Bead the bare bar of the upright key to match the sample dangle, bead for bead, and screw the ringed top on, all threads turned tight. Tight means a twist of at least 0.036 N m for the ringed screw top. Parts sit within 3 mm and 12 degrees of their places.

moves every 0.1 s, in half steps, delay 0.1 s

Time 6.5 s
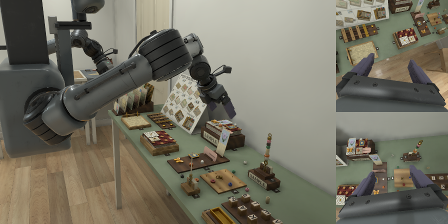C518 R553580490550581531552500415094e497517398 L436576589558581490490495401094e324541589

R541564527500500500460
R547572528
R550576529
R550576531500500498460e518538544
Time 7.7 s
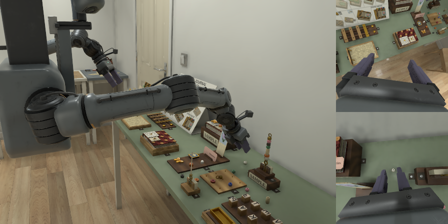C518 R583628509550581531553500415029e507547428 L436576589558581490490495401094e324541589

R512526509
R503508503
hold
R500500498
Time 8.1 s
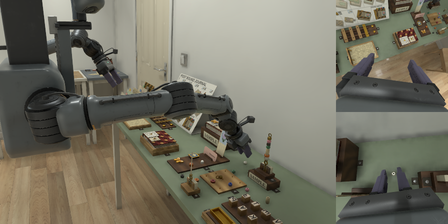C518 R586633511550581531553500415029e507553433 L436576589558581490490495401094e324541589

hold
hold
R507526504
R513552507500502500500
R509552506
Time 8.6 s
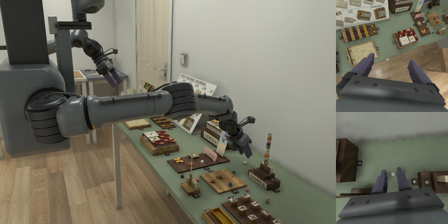C518 R587635511550581531553500415029e507554434 L436576589558581490490495401094e324541589

R505534503
R506518500
hold
hold
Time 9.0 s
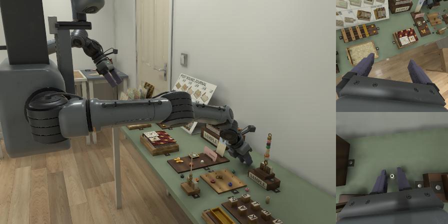C518 R588643512550581531552500415029e506561438 L436576589558581490490495401094e324541589

hold
R500500500500500500485
hold
hold
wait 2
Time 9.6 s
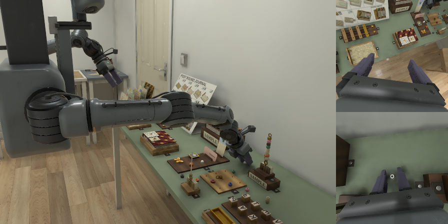C518 R588643512550581531552500415029e506561438 L436576589558581490490495401094e324541589

hold
R500496500
R497476497
R491454494500500500496
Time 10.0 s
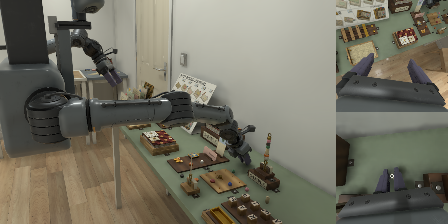C518 R588643512550581531552500415017e506561438 L436576589558581490490495401094e324541589

R470440478e511438449
R449438458e512426420
R431442446
R424450442
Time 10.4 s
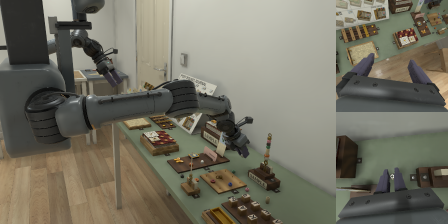C518 R580629505551580531552500415016e508545421 L436576589558581490490495401094e324541589

R420456441
R418460440
R418462438e483460419
R419462437
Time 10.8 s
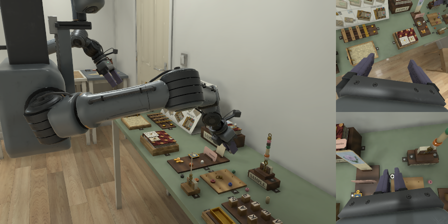C518 R562619492551580531552500415016e506536402 L436576589558581490490495401094e324541589

R419462437
R420462439
R420464439
R420464439e468480436
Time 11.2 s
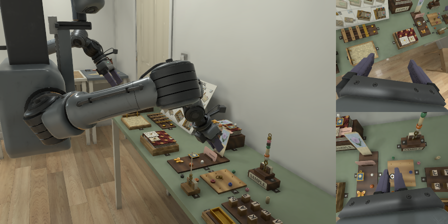C518 R547612480550580531552500415016e502532389 L436576589558581490490495401094e324541589

R418464438e464478437
R422468441
R439480454
R459492467
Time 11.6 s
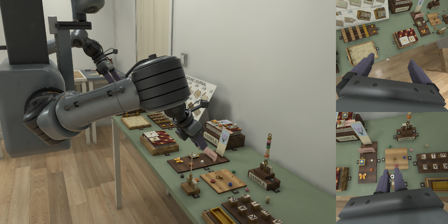C518 R528603465551580531552500415016e493528372 L436576589558581490490495401094e324541589

R479500484
R495500497
hold
hold
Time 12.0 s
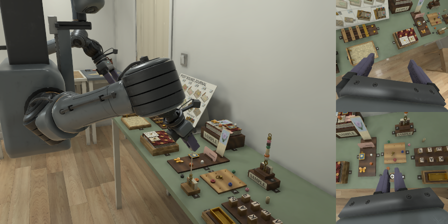C518 R524603462550581531552500415016e492529370 L436576589558581490490495401094e324541589

R500504498
R500508498
R500510500
R500514500
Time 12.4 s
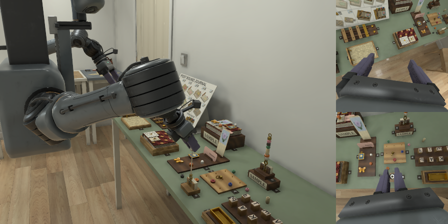C518 R524603462550581531552500415016e492529370 L436576589558581490490495401094e324541589

R500536500
R498562500e516522512
R498580500e519530515
R500584500
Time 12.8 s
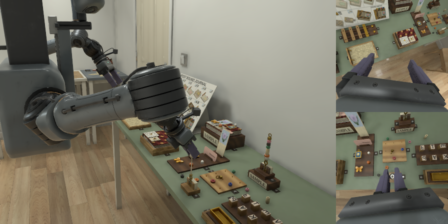C518 R524612462550581531552500415016e494532371 L436576589558581490490495401094e324541589

R500568500500500500500e517544504
R500542500e512540501
R500520500e505524497
Re500506498
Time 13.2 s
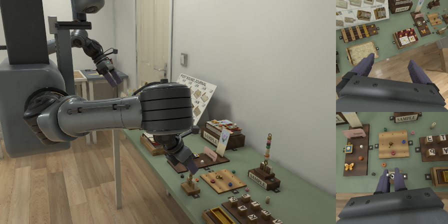C518 R524626462550581530552500415016e498541373 L436576589558581490490495401094e324541589

hold
hold
R500500500500500500511
hold
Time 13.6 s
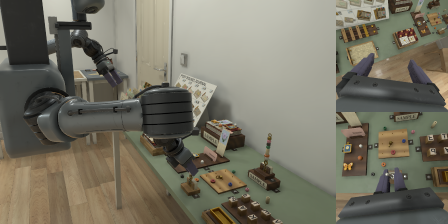C518 R524627462550581531552500415016e498542373 L436576589558581490490495401094e324541589

hold
hold
hold
hold
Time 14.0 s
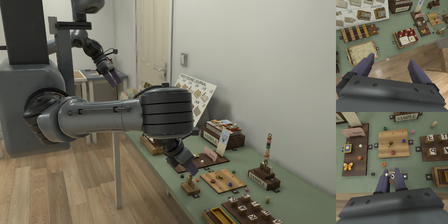C518 R524627462550581531552500415025e498542372 L436576589558581490490495401094e324541589

hold
hold
R499466498500504502500
R499430498499510506500
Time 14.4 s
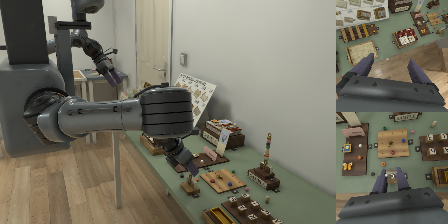C518 R524626462550581530552500414027e498540372 L436576589558581490490495401094e324541589

R500408498498518510503
R502404499498522510500
R501420504498520508500
R502448515498516508500e497454538
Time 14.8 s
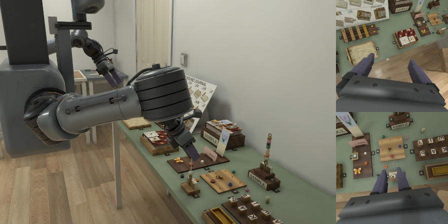C518 R524609462549584524542502409027e496531375 L436576589558581490490495401094e324541589

R509490539496518507500
R514528559496520507500e524472601
R517554564498520508500e523484607
R518568550498522508500e523506597
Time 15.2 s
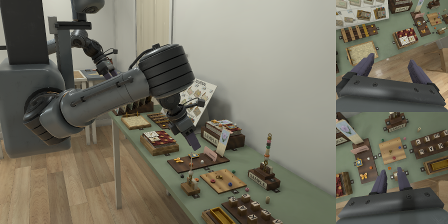C518 R525605469546587515528502404030e498523389 L436576589558581490490495401094e324541589

R517586525496524507500e526532577
R513598505497524505500e526548560
R511590499499520504500e520546542
R509568498499514504500
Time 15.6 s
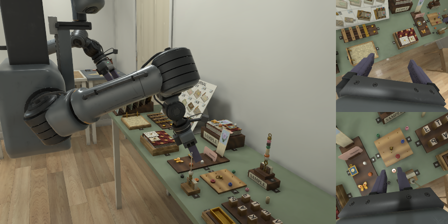C518 R529626476543590504509500400030e505531409 L436576589558581490490495401094e324541589

R505538497500508502500
hold
hold
hold
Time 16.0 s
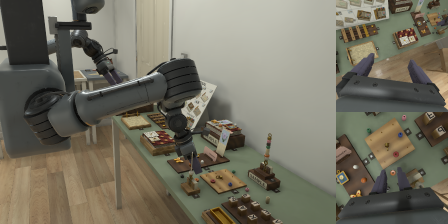C518 R530633476542591502504500400030e506534411 L436576589558581490490495401094e324541589

hold
hold
R506526501
R510552502
R508550500
